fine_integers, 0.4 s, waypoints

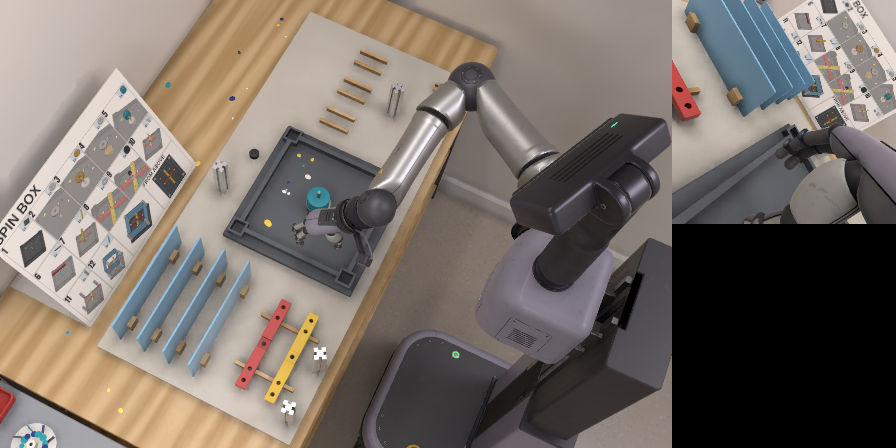R 448 -7 124, -1 0 -100, 97 25 -1, 56, tips 13 5 105, 20 73 105, 5 73 105, -9 34 56. Base. Camera 227 588 1608, 13 -40 -91, -90 -43 6
44765,-723,12384,-19239,-24750,156,5598,1274,467,10460,2049,7315,10537,510,7336,10534,-880,3380,5550,0,0,0

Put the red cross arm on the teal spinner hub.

45114,3741,11464,-20067,-24099,95,4070,1278,1340,10463,1964,6691,10537,509,6693,10537,-882,3379,5561,-6,9,0
